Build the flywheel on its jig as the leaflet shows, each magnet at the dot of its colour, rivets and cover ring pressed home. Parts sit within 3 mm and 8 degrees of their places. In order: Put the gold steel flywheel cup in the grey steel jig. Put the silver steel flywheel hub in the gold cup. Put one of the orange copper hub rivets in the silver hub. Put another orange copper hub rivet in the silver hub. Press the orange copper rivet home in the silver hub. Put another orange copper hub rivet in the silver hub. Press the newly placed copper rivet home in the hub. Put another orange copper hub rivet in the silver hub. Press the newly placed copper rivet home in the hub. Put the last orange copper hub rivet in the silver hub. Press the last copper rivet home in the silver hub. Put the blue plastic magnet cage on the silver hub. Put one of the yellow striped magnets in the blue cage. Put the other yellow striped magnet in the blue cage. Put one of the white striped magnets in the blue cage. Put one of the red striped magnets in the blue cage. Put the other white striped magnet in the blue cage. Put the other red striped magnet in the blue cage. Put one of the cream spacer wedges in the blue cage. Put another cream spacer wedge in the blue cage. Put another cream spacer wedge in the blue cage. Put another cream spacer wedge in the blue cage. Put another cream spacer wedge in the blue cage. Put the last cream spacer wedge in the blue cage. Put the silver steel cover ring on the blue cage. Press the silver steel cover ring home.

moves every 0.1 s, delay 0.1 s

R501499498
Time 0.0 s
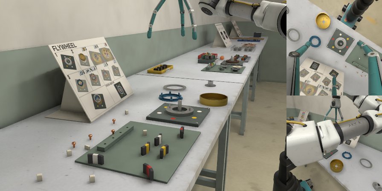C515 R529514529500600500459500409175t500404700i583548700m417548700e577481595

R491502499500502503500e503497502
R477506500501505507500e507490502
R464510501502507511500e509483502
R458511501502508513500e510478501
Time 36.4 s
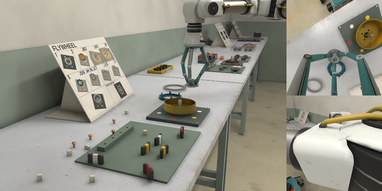C515 R551563553501600500401501487020t500487698i515509699m484509699e638486576

R483499462499523500500
R483499462499523500500
R484498461499523500500
R484498462500522501500e471491493
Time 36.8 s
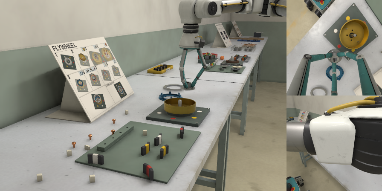C515 R544563539500600500401500517020t500487698i515509699m484509699e629483574

R484498461500522500500
R484498462500521500500
R485498465500517500500i464481481
R488500470500512501500
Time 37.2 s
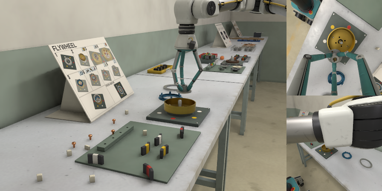C515 R539563526500600500409500542020t500487698i515508699m484509699e618480571

R490502474500508500500
R491503477500506500500e482497493
R494501483500504500500
hold
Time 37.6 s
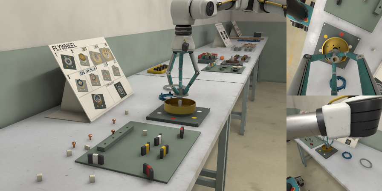C515 R535564517500600500415500553020t500487698i515509698m484509699e609478568

hold
hold
R500498499
hold
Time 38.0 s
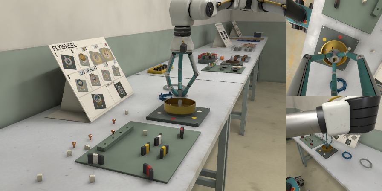C515 R534564515500600500416500554020t500487698i515509698m484509699e608478567

hold
R501501498500500501500e502507503
R502503498501500502500
R503503498
hold
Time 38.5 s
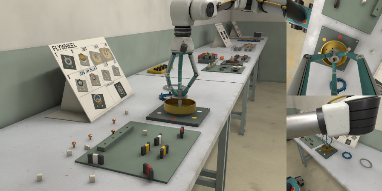C515 R534565515499600500416499554020t500487698i515509698m484509699e608479568

Rt500522492
R501499498
hold
hold
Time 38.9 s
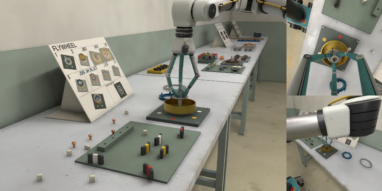C515 R534565515498600501416498554020t500486698i514509698m484509699e609479568

hold
R500499498500499500500
R500500497500498500500
R500502497
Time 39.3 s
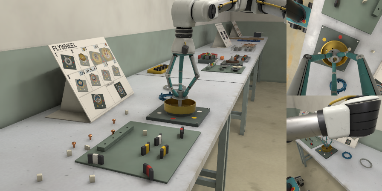C515 R534566515498600500416498554020t500486698i514509698m484509699e608479568

R500503498
R501504499
R501504499
R501504499
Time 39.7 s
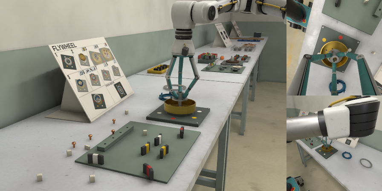C515 R534567515498600500415498553020t500486698i514509698m484509699e608480568

R500504499
R500504499
R500504498
R500505498
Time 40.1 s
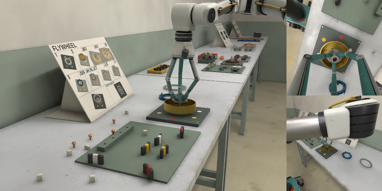C515 R534569515498600500415498553020t500486698i514509698m483509699e608481568

R500504498
R500503498m537481481
hold
hold
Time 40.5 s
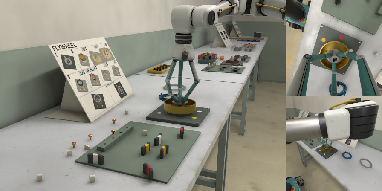C515 R534570515498600500415498553020t500486698i514509698m483509699e607482568

hold
R501501498
R501503498
R501505498
R500506498
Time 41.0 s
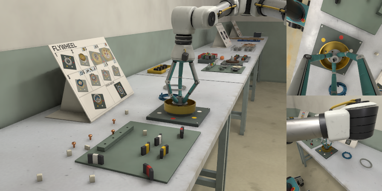C515 R534571515498600500415498553020t500486698i514509698m483509698e607482568

R500506498m538482481
R500506498
R501506498
R500506498
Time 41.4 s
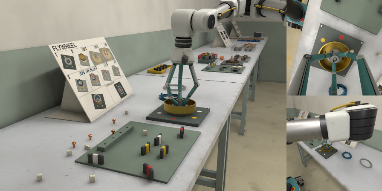C515 R534574515498600500415498553020t500486698i514509698m483509698e607483568

hold
hold
Rt500521493m538482481
hold
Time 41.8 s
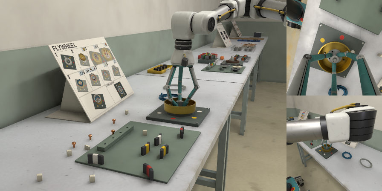C515 R534575515498600501415498553020t500486698i514509698m483509698e607484568

hold
R501500498
hold
hold
hold
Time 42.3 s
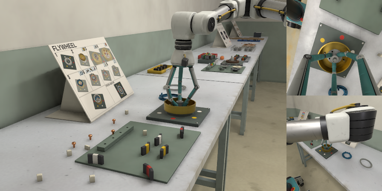C515 R534576515498600501415498553020t500486698i514508698m484509698e607485568

R500499498
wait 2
Rt500511496i481490492m520491492
Rt500501500i500500501m500500501
Rt500499500i501500500m499500500
Rt500498500i501501500m499501500
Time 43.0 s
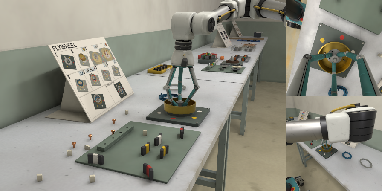C515 R534576515498600500415498553023t500485699i515509699m482510699e607485568

R500500498i501501499m500501499
Rt500498500i502501500m499501500
Rt500491500i507503500m495504500
R501499499t500491501i506503501m494504500
Rt500493501
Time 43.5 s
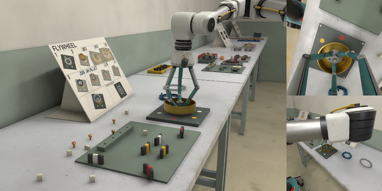C515 R534576514498600500415498553028t500482699i517510698m480511699e606485568

Rm500500501
Ri501501500m502499500
Rm502499500
Rm502499500
Rm501500500
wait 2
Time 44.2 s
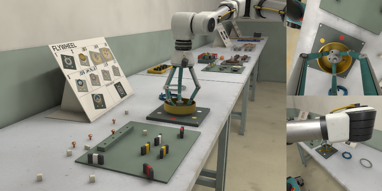C515 R534576515498600500415498553041t500474700i523514699m477513699e607485569

R500493499
R500486499
R500478499
R501474498500500499500e504487498
R501472499
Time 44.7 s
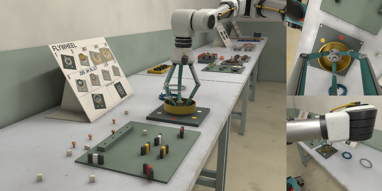C515 R534573515498600500415498553041t500474700i523514699m477514699e607483568

R500473498499500498500
R501482498
R500490499500500499500
hold
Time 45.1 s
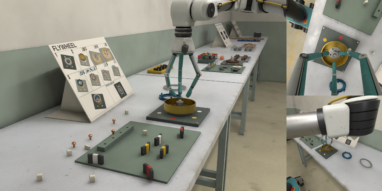C515 R534564514500600500415500553041t500474700i523514699m477514699e608479568

hold
hold
hold
B500503500
B500512500
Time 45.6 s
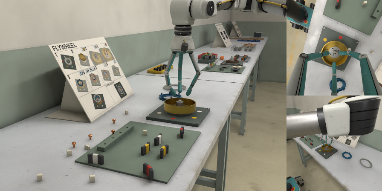C515 R534563514500600500415500553041t500474700i523514699m477514699e608479568

B500525500
B500539500
B500550500
B500559500
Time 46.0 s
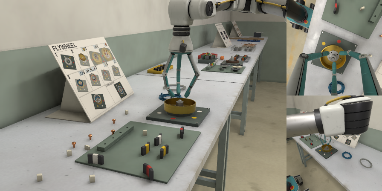C515 R532564510500600499415500553041t500474700i523514699m477514699e603478559

B500564500
B500567500
B500566500
B500563500
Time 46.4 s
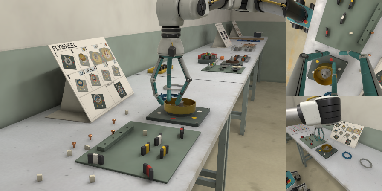C515 R520563482500600500415500553041t500474700i523514699m477514699e592478535

B500556500
B500548500
B500537500
B500525500
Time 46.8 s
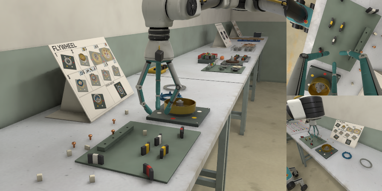C515 R510563460500600500415500553041t500474700i523514699m477514699e584479514

B500512500
hold
hold
hold
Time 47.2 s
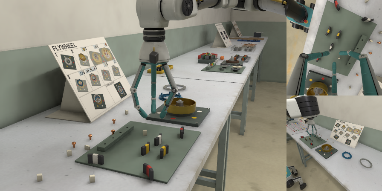C515 R507563455500600500415500553041t500474700i523514699m477514699e582479509

hold
hold
hold
hold
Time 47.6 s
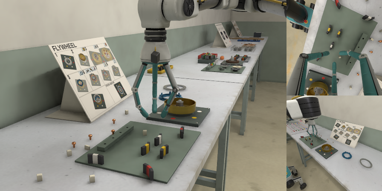C515 R508564456500600500415500553041t500474700i523514699m477514699e582479509

hold
hold
R490502511500497500500t500498500i502501500m498501500
R480506523500493500500t500492500i507504500m493504500
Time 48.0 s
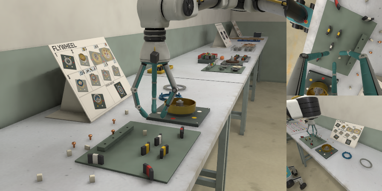C515 R508563455500600500415500553041t500474700i523514699m477514699e581479508

R472509533500491500500t500487500i511506500m489506500
R470510536500490500500t500488500i511506500m489506500
R469509535501490500500
R469509535501489501500
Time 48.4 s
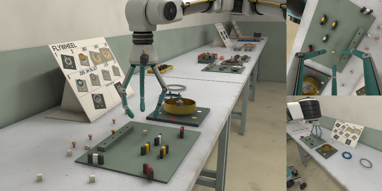C515 R499567466500600499410501544068t500460700i535520699m465520699e580482508

R469509535501489501500
R469509536501489501500
R469508536501490500500
R469509535501490500500
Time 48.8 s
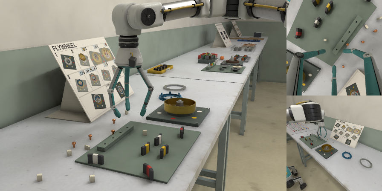C515 R489570477500600500406500534071t500459700i536521699m464521699e575485507

R469508535500490501500
R471508533500490501500e479509491
R477508525501492501500
R485509516501494501500
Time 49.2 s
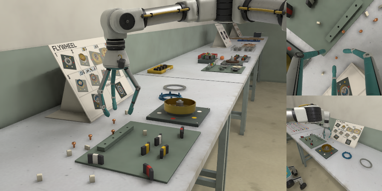C515 R478573489500600499402501522071t500459700i536521699m464521699e569488504

R491508509501496501500
R495507506
R497506503501498500500
hold
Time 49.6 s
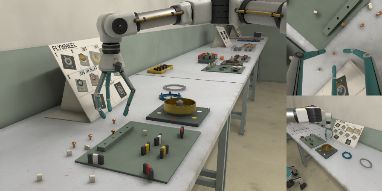C515 R474576494500600500401500516071t500459700i536521699m464521699e565490502

hold
hold
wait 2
R500498499
hold
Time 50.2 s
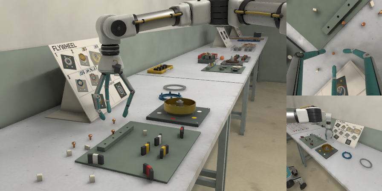C515 R473578495500600500401500515071t500459700i536521699m464521699e565491502

R500498498
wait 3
Rt500505500i496498500
Ri497498501
Ri497498501
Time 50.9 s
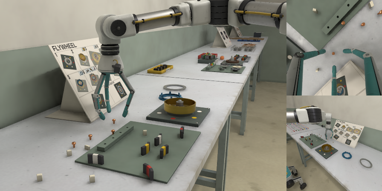C515 R473577494500600500401500515070t500460700i536521699m464521699e564491502

Rt500504500i497498500
Rt500504500i496498500
Rt500504500i496498500
Rt500504500i496498500
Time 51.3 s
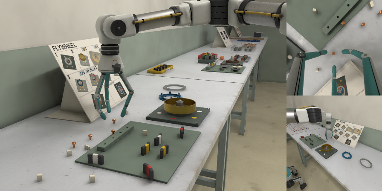C515 R473577494500600500401500515062t500466700i531518700m464521699e564491502

Rt500504500i496498500
Rt500504500i496498500
Rt500504500i496498500
Rt500504500i496498500
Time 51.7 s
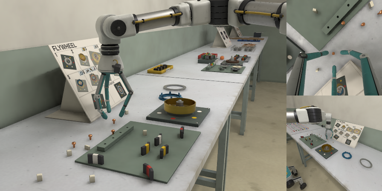C515 R473577494500600500401500515055t500471700i526515700m464521699e564491502

Rt500504500i496498500
Rt500504500i496498500
Rt500504500i496497500
R501500500t500504500i496497500
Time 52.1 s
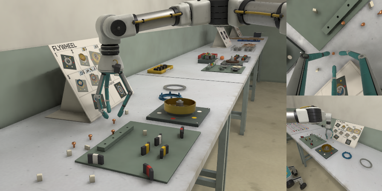C515 R473577494500600500401500515048t500476700i521513700m464521699e564491502

R502504501
R503507501
R503508501
R502507500
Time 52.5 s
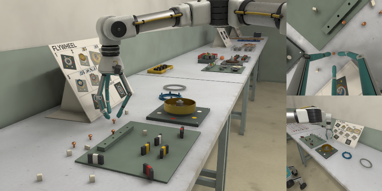C515 R473579495500600500401500515042t500480700i518510700m464521699e565492502

R501507499
R501506499
R500505499
R500503499
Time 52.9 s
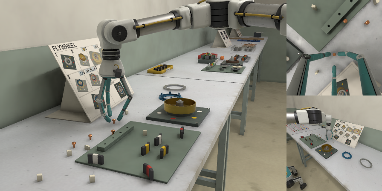C515 R474581495500600500401500515042t500480700i517510700m464521699e565493502

hold
hold
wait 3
Rt500504500i496498500
hold
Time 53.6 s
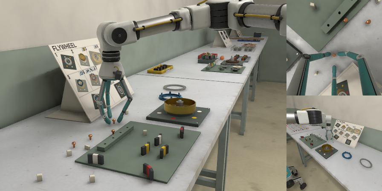C515 R474583495500600500401500515042t500480700i517510700m464521699e565494502

hold
hold
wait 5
Rt500504500i497498500
hold
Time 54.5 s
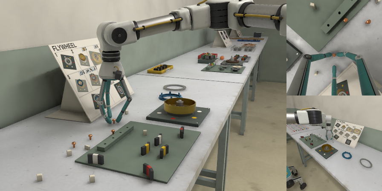C515 R474583495500600500401500515036t500484700i514508700m464521699e565494502

Rt500504500i496498500
hold
Rt500503499i496497499
Rt500504499i496496498
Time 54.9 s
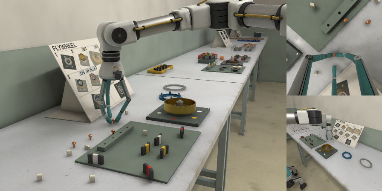C515 R474583495500600500401500515032t500488700i511507700m464521699e565494502

Rt500504498i496495498
Rt500504498
Ri497495498
Rt500502500i497495498
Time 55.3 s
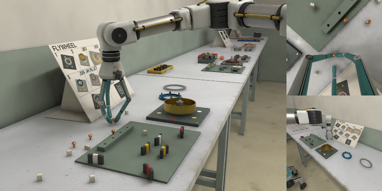C515 R474583495500600500401500515029t500490699i510506700m464521699e565494502

hold
hold
R501496499
R501494499
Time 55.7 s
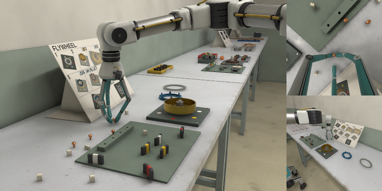C515 R474583495500600500401500515030t500489699i510505699m464521699e565494502

R501493498
R501492498
R501488499
R500484499
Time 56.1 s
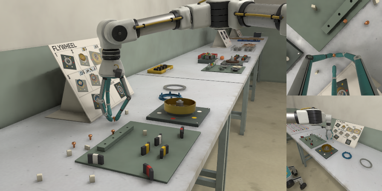C515 R474581495500600500401500515030t500489699i510505699m464521699e565493502

R501480499e500491499
R501480498
R501479499
R501480499
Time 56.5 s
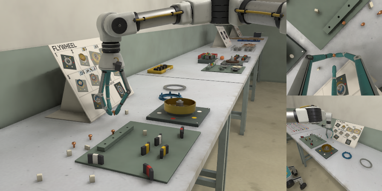C515 R474575495500600500401500515030t500489699i510505699m464521699e565490502

R501479499
R500480499
R500485499
hold
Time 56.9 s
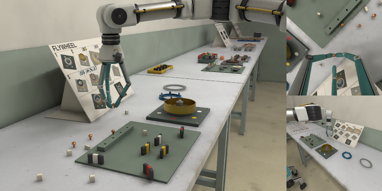C515 R474569495500600500401500515030t500489699i510505699m464521699e566487502

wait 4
R501499498
hold
hold
hold
R515497503500501501500
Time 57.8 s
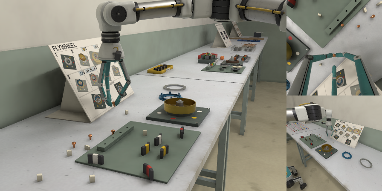C515 R474568495500600500401500515030t500489699i510505699m464521699e566487502

R530496507
R543494511500502502500e544497522
R547494511500501502500
R546494510500502502500
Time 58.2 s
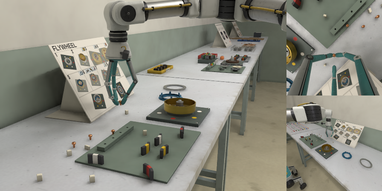C515 R481567497499600500401499516030t500489699i510505699m464521699e574486507

R546495510
R546494511500502502500
R546494511
R544495511500501502500
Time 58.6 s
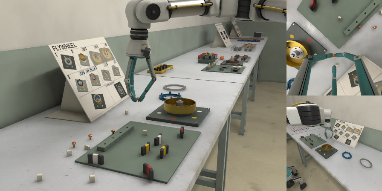C515 R496566501496600501402496518030t500489699i510505699m464521699e591487513

R542497509499501501500
R541499508499502501500e543506506
R540500508
R540501508500502501500
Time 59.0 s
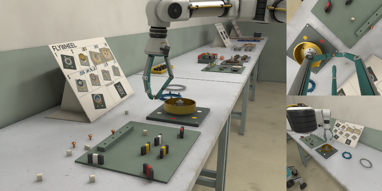C515 R509565505494600500402494519030t500489699i510505699m464521699e607489516

R540500508
R541500509500501501500
R539500508500501501500
R531502507
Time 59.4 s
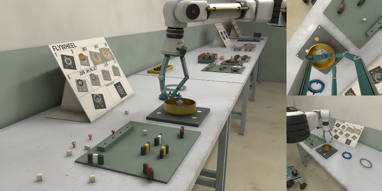C515 R522565508493600500403493521030t500489699i510505699m464521699e622492517

R522503504
R515504503
R512505503
R508505502
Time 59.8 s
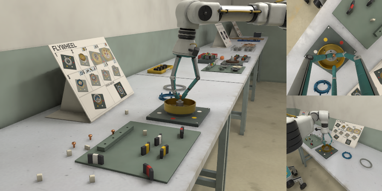C515 R532566511492600500403492522030t500489699i510505699m464521699e631495516

R504505501
R501503499
hold
hold
